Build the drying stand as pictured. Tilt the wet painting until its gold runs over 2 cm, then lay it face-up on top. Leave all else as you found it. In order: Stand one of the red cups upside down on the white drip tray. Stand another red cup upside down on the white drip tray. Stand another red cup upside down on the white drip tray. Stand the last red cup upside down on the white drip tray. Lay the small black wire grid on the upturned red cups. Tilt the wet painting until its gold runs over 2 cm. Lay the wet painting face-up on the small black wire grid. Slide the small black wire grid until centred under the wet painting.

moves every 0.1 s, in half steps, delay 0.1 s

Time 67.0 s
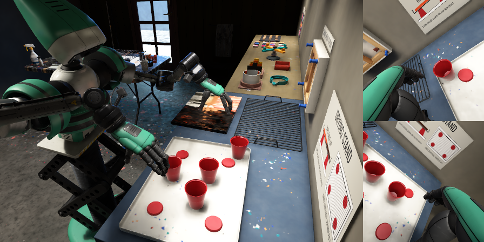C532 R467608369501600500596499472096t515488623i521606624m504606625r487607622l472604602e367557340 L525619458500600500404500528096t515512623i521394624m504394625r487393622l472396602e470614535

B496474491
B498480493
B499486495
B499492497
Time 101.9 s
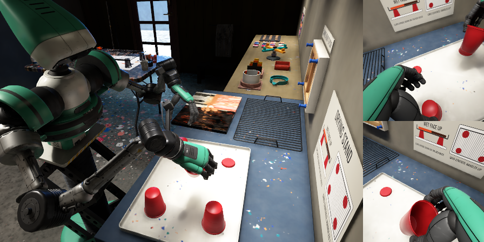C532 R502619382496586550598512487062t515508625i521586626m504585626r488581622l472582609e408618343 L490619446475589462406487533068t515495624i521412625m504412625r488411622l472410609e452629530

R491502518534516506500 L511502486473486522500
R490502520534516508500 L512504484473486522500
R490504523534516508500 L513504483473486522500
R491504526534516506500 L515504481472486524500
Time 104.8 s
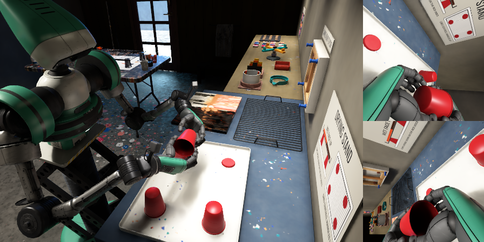C532 R494619404530500596579557476062t516508625i521586626m504585625r488581622l472582609e385647360 L499619418470500405421443525053t515488624i521421625m504419625r488418622l472420610e431652507

R500502500t500501500i500499500m500499500 L499502502t500499500i499500500m500499500r500506499l500502500
R500504500t500499500i500501500m500501500r500501500 L499504502t500494499i500503499m500500499r500504500
R500506500t500498500i500502500m500502500r500502500l500502500 L500506500
R500504497t500498500i500503500m500502500r500503500l500503500 Lt500493499i500505499m500504499r500502500l500502500e501498511
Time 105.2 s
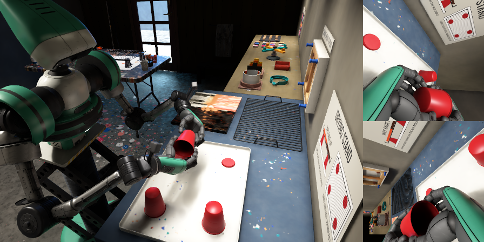C532 R495620404530500596579557476063t516508625i521585626m504586625r488581622l472582609e384647360 L498619418470500405421443524048t515486625i521423625m504421625r488427621l472425609e430652507

R497502485499502502500t500497500i500504500m500503500r500503500l500503500 L502502501501500498500i500505500m500504500
R493500470498504506500t500494500i500506500m500507500r500509500l500508499 L506500502507500498500
R495502451496508515500t499490500i500510500m500511500r500514500l500513496 L516498505516500495500t501493500
R501504436496514522500r500513500 L526496509526500492500
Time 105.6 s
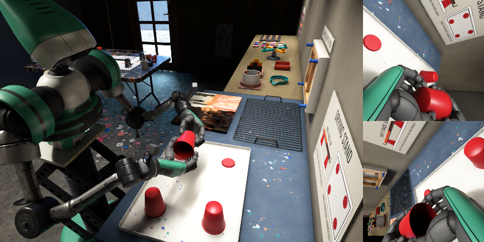C532 R494621401531501595577558474071t516504625i521590626m504590625r488586622l472588609e383646359 L499620418470502405421443523047t515485624i521424625m504422625r488428621l472427609e432651508

R511504430495518529500 L539494515533500490500
R520506435494518531500m500501500 L549492518534500488500
R527508438494518531500 L557494518537500488500
R531508440494520531500t500502500i500498500m500497500r500498500l500497501 L559494518537500488500
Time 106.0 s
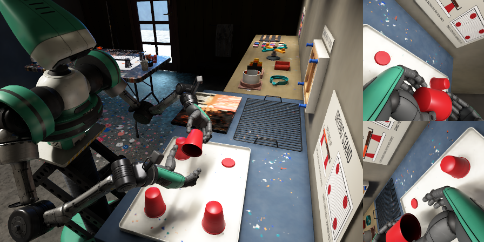C532 R496622387541511591561571464088t515496625i521598626m504598625r488599622l472596607e386641352 L507620421471525408417445511047t515485625i521424625m504422625r488428621l472427609e443644510

R531508443494520534500t500507500i500493500m500492500r500492500l500491503 L558492519537498488500
R531508443494520534500t500510500i500490500m500488500r500488500l500487502 L558492519537498488500
R533508444493520532500t500510500i500490500m500488500r500489500l499490500 L558494519537500488500
R534508443494520531500t500509500i500490500m500488500r500488500l500493499 L557494518536500490500
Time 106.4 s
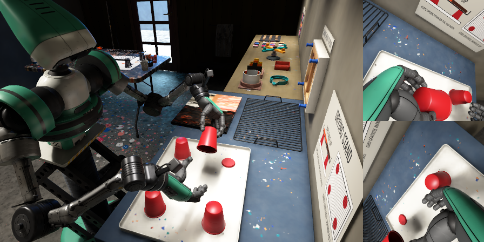C532 R503625374549525583536581454074t515502625i521591626m504591625r488591622l473585610e395634348 L520620425475552418412452496047t515485625i521424625m504422625r488428621l472427609e456633509

R534506443494520531500t500509500i500490500m500488500r500488500l500492499 L555494517536500490500
R533506444493520532500t500509500i500490500m500488500r500488500l500490500 L553494516537498488500
R529508449493520532500t500509500i500489500m500488500r500488500l500496500 L544498511537498488500
R525508454494520531500t500510500i500488500m500495500r500495500l500497500 L532502507537500488500
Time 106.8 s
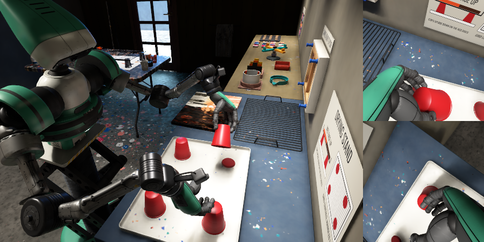C532 R511627361553541574509584447048t515514625i521578626m504575625r488576622l473573609e406624346 L532620429480574435409462485047t515485625i521424625m504422625r488428621l472427609e465621506

R521506466495518526500t500510500i500493500m500496500r500496500l500498500 L519514502535500487500
R514502478497514520500t500502499i500497499m500497499r500498500 L508528499535500487500
R506502489497508513500t500506498i500495498m500496499 L501546496536500490500
R502500497t500502500i500498500m499500500 L499554494536500490500
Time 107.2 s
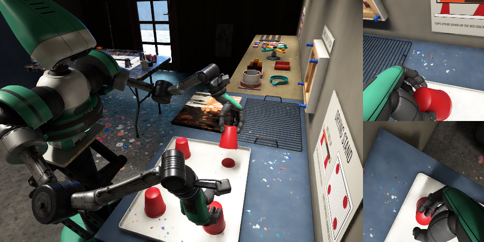C532 R515629353552554566485582445028t515524625i521568626m504567625r488568622l472569609e415615348 L537624431487590458406475476047t515485625i521424625m504422625r488428621l472427609e469614502

R501500498t500506499i500498500m500500501 L498562493537500488500
Rt500506499i500498500m501500500 L495560494537500488500
Rt500500501i500502500m501500500 L496550495533500490500
Rt500497501 L498538496527500491500
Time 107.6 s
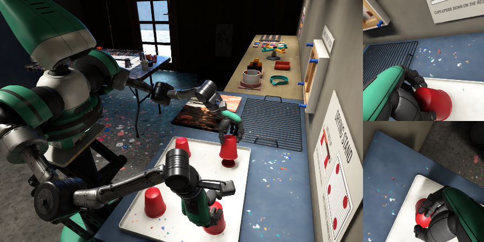C532 R516629352551556565483581444021t515530623i521564625m504566625r488568622l472569609e416614348 L538637431495599484405491471047t515485625i521424625m504422625r488428621l472427609e469615498

Rm499501500 L500522497520500493500
L497510498511500496500
L498502499
hold
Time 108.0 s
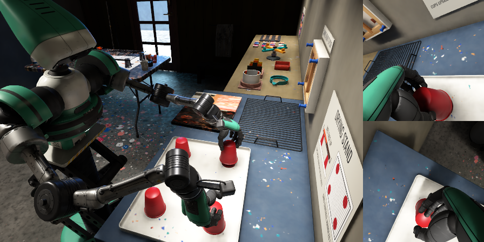C532 R516629352552556565483581444025t515527624i521567625m504567625r488568622l472569609e416614348 L537642430500600499404500471047t515485625i521424625m504422625r488428621l472427609e468615494

hold
hold
L501502496500500503500
L503508492
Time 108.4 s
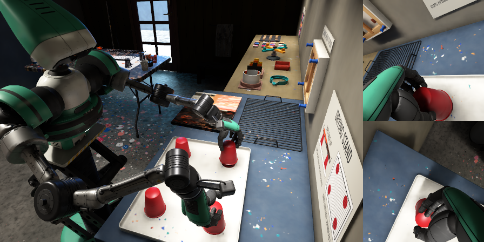C532 R516629352552556565483581444025t515527624i521567625m504567625r488568622l472569609e416614348 L537643430500600500404500470047t515485625i521424625m504422625r488428621l472427609e468615494

L503514492500500503500
L501518496499500504500t501495499i499503499m500502499
L498514499500500503500t500498500i500501500m500501500
L500508500t500501500i500499500m500499500r500499500l500499500
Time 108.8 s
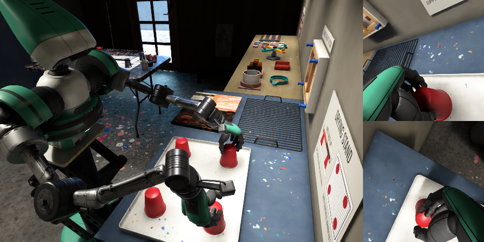C532 R516629352552556565483581444025t515527624i521567625m504567625r488568622l472569609e416614348 L538646429497600500405497470047t516486625i521424625m504422625r488428621l472427609e468615492

L500504500t500501500i500499500m500498500r500498500l500498500
Lt500502500i500498500m500498500r500497500l500497500
Lt500502500i500497500m500497500r500497500l500497500
L500494500t500505500i500494500m500495500r500493500l500493500
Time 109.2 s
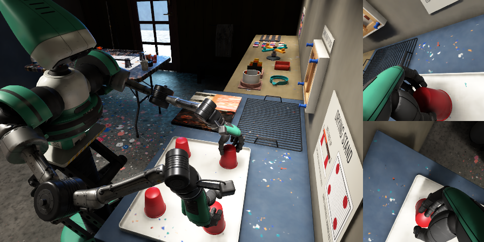C532 R516629352552556565483581444025t515527624i521567625m504567625r488568622l472569609e416614348 L538647429497600500405497470051t515487625i521422625m504420625r488426621l472424609e468615492

L500480500t500508500i500490500m500492500r500486500l500486500e506486502
L500462500t500506500
L499444502i500496500
L499432502499498502500
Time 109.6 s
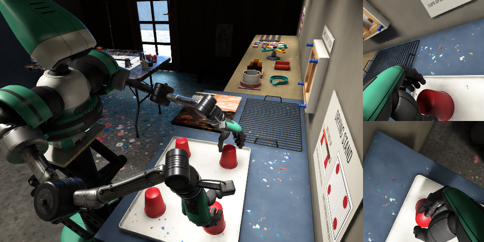C532 R516629352552556565483581444025t515527624i521567625m504567625r488568622l472569609e416614348 L538641429497600500405497470067t515494625i521412625m504413625r488413622l472410609e469613492

L502438504495494504500r500499500
L504454511491490506500t500498500i500503500m500503500r500503500l500501500
L507476520486482509500t500492500i500508500m500508500r500509500l500506500
L511490531481476511500t500489500i500512500m500512500r500512500l500509500
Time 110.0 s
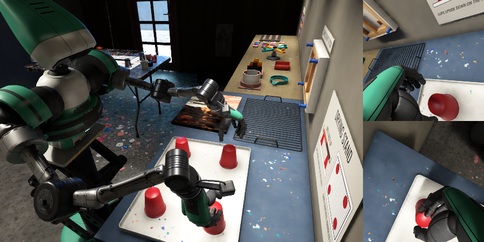C532 R516629352552556565483581444025t515527624i521567625m504567625r488568622l472569609e416614348 L538630430495600495406493465065t515494625i521414625m504414625r488413621l473413610e471608491

L514498538479474511500t500489500i500512500m500512500r500512500l500507499
L516500542477474510500t500490500i500512500m500512500r500512500l500508499
L514500544476474512500t500490500i500505500m500505500r500505500l500510500
L514500544477474513500t500491500i500505500m500505500r500505500l500504500
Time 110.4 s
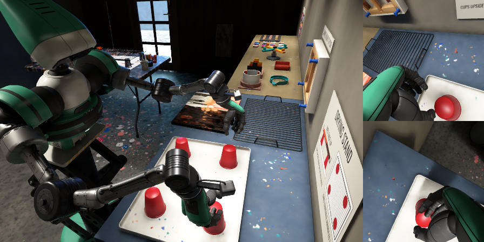C532 R516629352551556565483581444025t515527624i521567625m504567625r488568622l472569609e416614348 L541629438489597477416478450036t515480625i521429626m504429625r488429622l473424609e471609494

L514500544477474513500t500498499l500504500
L514502544479474511500t500495498i500507499m500505499e501502526
L514502544479474511500t500498500i500501500m500501500
L514500544479474511500t500494499i500502499
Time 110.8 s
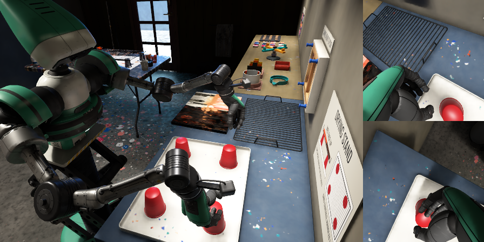C532 R516629352552556565483581444025t515527624i521567625m504567625r488568622l472569609e416614348 L544629447486590458430462440024t515473624i521435625m504434625r488432622l473430609e471610499

L514502544477472513500t500503500i500499500
L513502543477472513500t499501500i500499500
L513502543479474511500
L513500543479474511500t500500501
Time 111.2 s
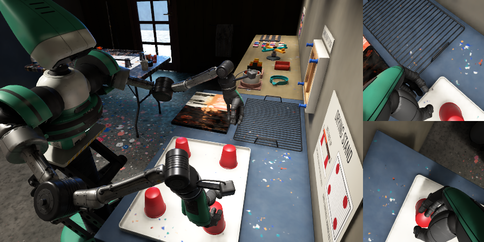C532 R516629352552556565483581444025t515527624i521567625m504567625r488568622l472569609e416614348 L548629455489580441447445436025t515473624i521434625m504433625r488432622l473430609e470611504

L513502543479474511500
L512502544479474511500
L511502541477474513500
L511502539479474511500
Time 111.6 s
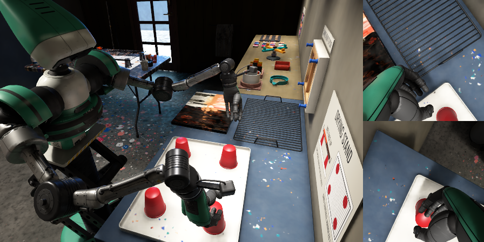C532 R516629352552556565483581444025t515527624i521567625m504567625r488568622l472569609e416614348 L551630464495568427465430437025t515473625i521433625m504433625r488432622l473430609e469612508

L508502529480476510500
L506502522483480509500
L503500512488486506500
L501500506493492502500
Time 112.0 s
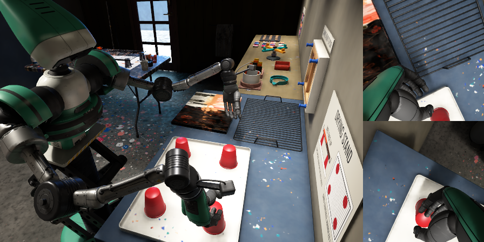C532 R516629352552556565483581444025t515527624i521567625m504567625r488568622l472569609e416614348 L553630470503557418481420444025t515473625i521433625m504433625r488432622l473430609e468614510

L500498503
hold
hold
hold
B500502500
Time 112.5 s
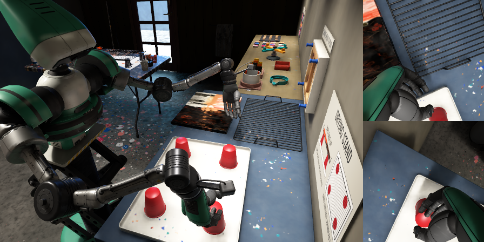C532 R516629352552556565483581444025t515527624i521567625m504567625r488568622l472569609e416614348 L553630470504556417482419445025t515473625i521433625m504433625r488432622l473430609e468614510

B502507499
B504515499
B506523498
B508530498
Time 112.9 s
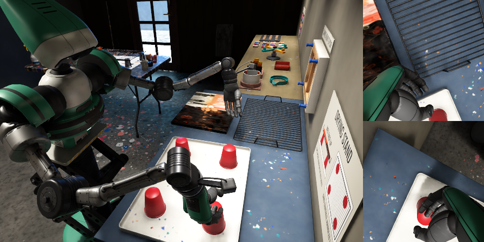C532 R517629355552555565483581445025t515527624i521567625m504567625r488568622l472569609e418614351 L555629473504556417482419444025t515473625i521433625m504433625r488432622l473430609e470614513

B510537497
B512543496
B513549495
B514554495
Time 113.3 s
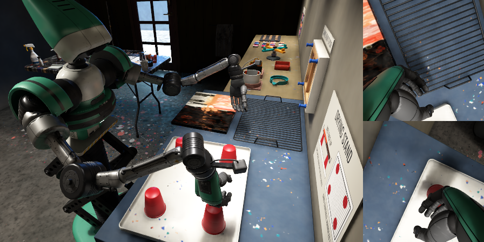C532 R526629369552556565482581445025t515527624i521567625m504567625r488568622l472569609e426614364 L565629486503556417482419445025t515473625i521433625m504433625r488432622l473430609e479614525

B516559495
B517563495
B518566495
B518568494
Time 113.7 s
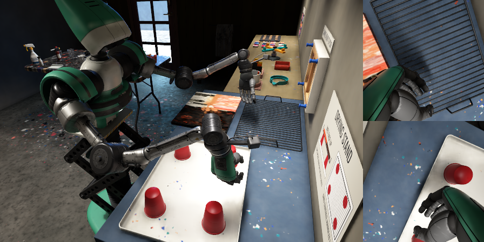C532 R539629389553556564481581445025t515527624i521567625m504567625r488568622l472569609e438614385 L580629506502556417481419445025t515473625i521433625m504433625r488432622l473430609e494614546

B518569494
B518569494
B519568494
B518567494
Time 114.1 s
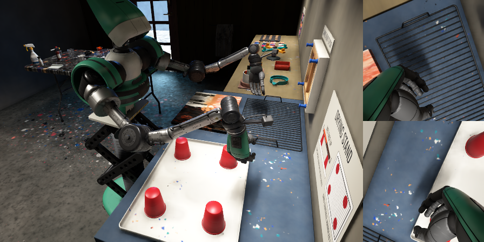C532 R555629412554556563480581445025t515527624i521567625m504567625r488568622l472569609e454614410 L598629528500556417480419445025t515473625i521433625m504433625r488432622l473430609e512614569

B517564495
B516561495
B516557495
B514553495
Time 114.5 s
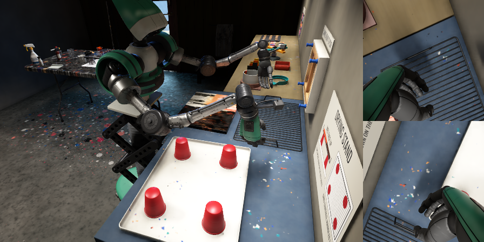C532 R570629433555556562479581445025t515527624i521567625m504567625r488568622l472569609e469614433 L614630548499556417479419446025t515473625i521433625m504433625r488432622l473430609e530614591

B512547496
B511541497
B509534497
B507527497
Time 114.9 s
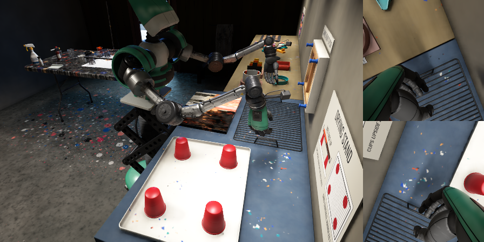C532 R581629448556556561479581445026t515527624i521567625m504567625r488568622l472569609e480614450 L627630563498555417478419446025t515473625i521433625m504433625r488432622l473430609e544614608

B505519498
B503512499
hold
hold
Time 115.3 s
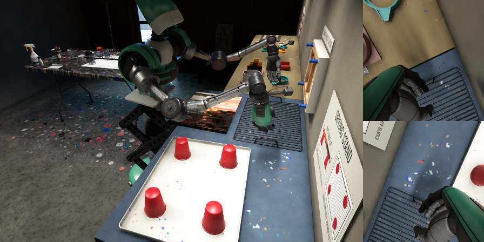C532 R585629454556556561478581446026t515527624i521567625m504567625r488568622l472569609e485614457 L631630568498555417478419446025t515473625i521433625m504433625r488432622l473430609e549614615

R497500498 L497498498
R498508499 L498506499
R500520500 L499520502
R501544498 L497544500
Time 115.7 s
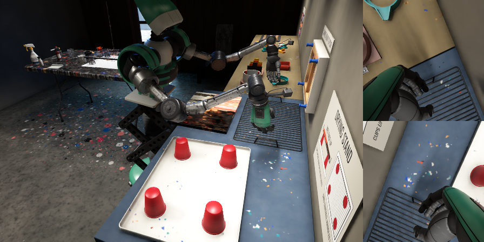C532 R584631453557556561478581446026t515527624i521567625m504567625r488568622l472569609e485614457 L631631567498556417478419446025t515473625i521433625m504433625r488432622l473430609e549615615

R501562496 L494558498500498500500
R499556494 L494554495
R499540494 L495538496
R500520497 L497518500
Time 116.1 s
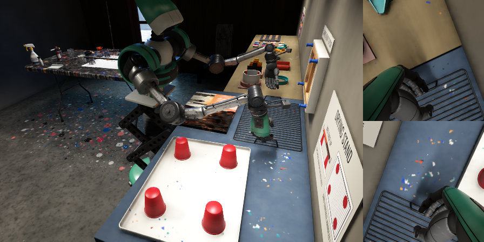C532 R584642452556556561479581446026t515527624i521567625m504567625r488568622l472569609e483618458 L630642567498556417479419446025t515473625i521433625m504433625r488432622l473430609e547620615

hold
L500498500
hold
hold
R499506502 L500506500
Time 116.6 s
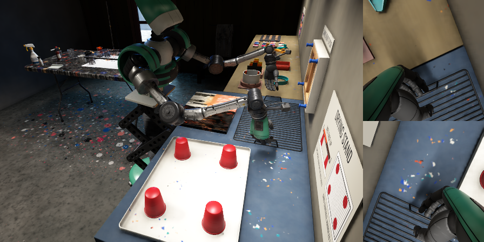C532 R584644452556556561478581446026t515527624i521567625m504567625r488568622l472569609e483619458 L630643567498556417479419446025t515473625i521433625m504433625r488432622l473430609e546621615

R500514503 L500516500
R501532508502500501500 L498534496
R503546515 L496548489
R509550524 L491552478
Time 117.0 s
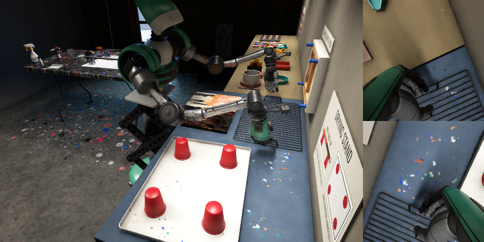C532 R585647453556556561478581446026t515527624i521567625m504567625r488568622l472569609e482620459 L630647567499556417478419446025t515473625i521433625m504433625r488432622l473430609e545622615

R511544531t500503500i500498500m500498500r500497500l500497500 L487544470t500497500i500501501m500503500r500503500l500503500
R509528527t500505500i500496500m500495500r500495500l500495500 L489530474t500494500i500504501m500505500r500505500l500505500
R505514516t500505500i500496500r500494500l500495500 L494514485i500505500m500505500r500505500l500505500
Rt500505500i500496500m500495500r500494500l500494500 L498504493t500495500i500507500m500505500r500505500l500505500
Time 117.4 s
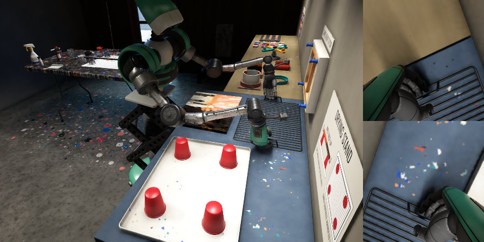C532 R587656459556556561478581446021t515529624i521565625m504565625r488565622l472566609e483624462 L628656561498556417479419446021t515471625i521434626m504435625r488435622l472433609e543626613

Rt500504500i500495500m500495500r500494500l500494500 Lt500495500i500507500m500505500r500505500l500505500
Rt500504500m500495500r500494500l500499500 Lt500495500i500506500m500505500r500505500l500505500
Rt500504500i500495500m500495500r500494500 L498496499t500495500i500507500m500506500r500505500l500499500
R499490502t500505500i500495500m500495500r500494500 L497490500t500495500i500507500m500506500r500505500l500498500
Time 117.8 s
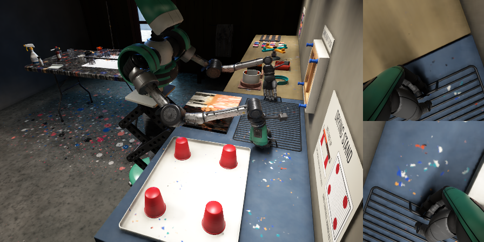C532 R587657459556556561478581446009t515535624i521560625m504558625r488557622l473561609e483624463 L628657560498556417479419446007t515464625i521443626m504442626r488441622l473439609e542627613

R500480500t500505500i500495500m500495500 L499482502t500495500i500503499m500506500r500505500
R500466500t500505500i500499500m500495500 L500466500t500498499i499507498m500501499r500507500l500501500
R498450499t500501500i500497499m501500500r500497499l500499500 L498448499t501492496i499509496m500501498r500507500
R492436494t500506497i500494498m501500499 L492436494t502482492i499512495m500503498
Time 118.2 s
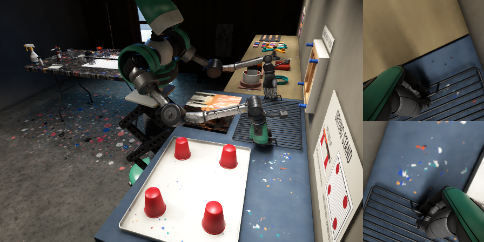C532 R587653459556556561478581446000t515540625i521557626m504552625r488552622l473563609e483623462 L628654560498556417479419446000t515460625i521447626m504448625r488448622l473437609e543626613

R487428487t501516494i499489497m500496498 L484428488t503476489i499513494m501505498l500502499
R475426471500498500500t503523490i499486495m500493497r501497498l500498499e492472474 L469424474i498512494
R462428458t502518492i499488495r501497499e483472467 L456426459498498499500t504476489i497514494m500504498l500501500
R450436444500498500500t502508497i499492497m500497499r500499500 L444436445t504478490r501503498
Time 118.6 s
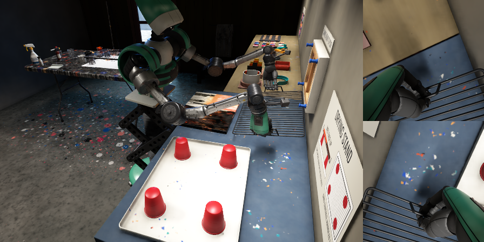C532 R584639456556556561478581446000t515546623i521554626m504551624r488550621l472562609e483619459 L624639558499556417479419446000t515457623i522450626m505450624r488453622l473439609e545623612

R440448434500498500500t502515493i499488495m501496498 L436448439i501516493e495508484
R438462433t503519490i499486494m501494497r500498499 L435464437500500500500t504479491i503518493r500502499l500501500e498504499
R442476438500498500500 L438478440r499500500e501498511
R453488449t503519491 L448490453l500501500e503496515
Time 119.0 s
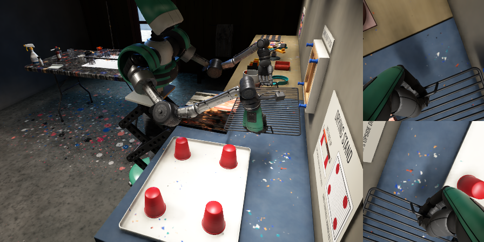C532 R573628443556555562479582446000t515547622i521554626m504550624r488549621l472561609e476615451 L611628545500555417479419446000t514455623i518448626m504450624r488454621l472440609e544625609

R465494463500498500500 L461496465500498500500t504479490r500501500e503494512
R479498479 L477500480t504478490i499516493r501502499l500501500e503496512
R490498490 L490498493499500502500e504494511
L496500499
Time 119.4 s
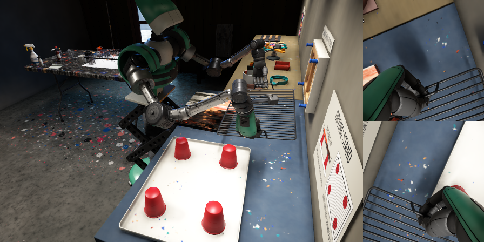C532 R565627435555555563480582446000t515548622i522554626m504550624r488548621l472561609e471615448 L603627536502556417479419445000t514456623i520449626m504450624r488455621l472441609e544624612

Lt504479490i500517493l500501500
hold
hold
Li501519492r500501500l499501500
hold
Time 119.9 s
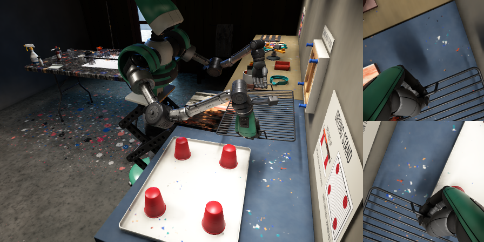C532 R565627434555555563480582446000t515548622i522554626m504550624r488548621l472561609e471615448 L602627536501555417480419446000t513455623i518447626m504450624r488455621l473441609e544624612

R499496502 L499498504i500518492
Li497515494l499502500
R497496500
hold
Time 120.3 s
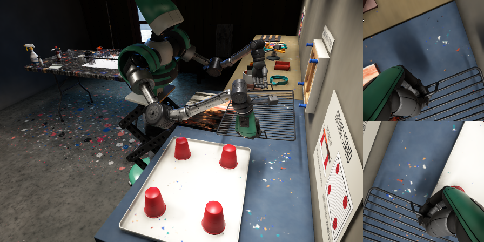C532 R565627434555555563480582446000t515548622i522554626m504550624r488548621l472561609e471615448 L602627536501555417480419446000t514455623i522449626m504450624r488455621l472442609e544624613

Li497516493m501505498l499502500
Lt504478489
Lt504478490 B499498500
Ll499502499 B497493500
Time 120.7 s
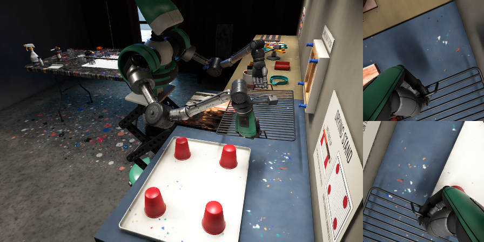C532 R565627434555555563480582446000t515548622i522554626m504550624r488548621l472561609e471615448 L602627536501555417480419446000t514455623i521449626m504451624r488455621l472443610e544624613

B495487500
B492482500
Ll499500500 B490477501
B488472501
